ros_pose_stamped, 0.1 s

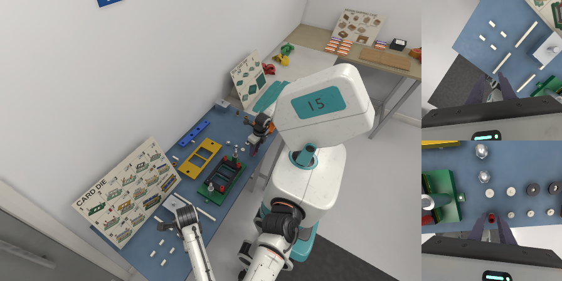R 297 -237 910, 0 0 -100, -26 -96 0, 34. L 311 385 1001, 0 0 -100, 70 -71 0, 38. Base. Camera 126 569 1896, 33 -57 -75, -86 -51 2
right_pose: {position: {x: 0.2968, y: -0.2372, z: 0.9104}, orientation: {x: 0.991, y: -0.134, z: 0.000, w: 0.001}}
right_gripper: {position: 0.0338}
left_pose: {position: {x: 0.3112, y: 0.3848, z: 1.0012}, orientation: {x: -0.925, y: -0.379, z: -0.002, w: 0.000}}
left_gripper: {position: 0.0375}
base: {forward: 0.0000, left: 0.0000, turn_left: 0.000}

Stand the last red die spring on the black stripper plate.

right_pose: {position: {x: 0.2968, y: -0.2372, z: 0.9105}, orientation: {x: 0.991, y: -0.134, z: 0.000, w: 0.001}}
right_gripper: {position: 0.0000}
left_pose: {position: {x: 0.3111, y: 0.3847, z: 1.0010}, orientation: {x: -0.925, y: -0.379, z: -0.002, w: 0.000}}
